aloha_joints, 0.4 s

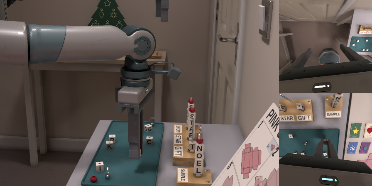R joints 68 73 -71 89 -96 88 -145, 553 -588 61, 0 0 -100, -34 -94 0, 17. L joints 109 7 -94 63 107 -97 57, 690 -4 314, 0 0 -100, 0 -100 0, 128. Torso joints 652. Camera 485 -1440 468, 8 95 -29, 100 -9 0
[1.902, 0.123, -1.640, 1.103, 1.876, -1.692, 0.989, 1.00, 1.186, 1.280, -1.237, 1.555, -1.678, 1.529, -2.532, 0.14, 0.652]

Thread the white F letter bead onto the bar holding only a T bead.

[1.903, 0.123, -1.640, 1.104, 1.877, -1.693, 0.990, 1.00, 1.371, 1.086, -1.251, 1.360, -1.697, 1.691, -2.656, 0.00, 0.651]
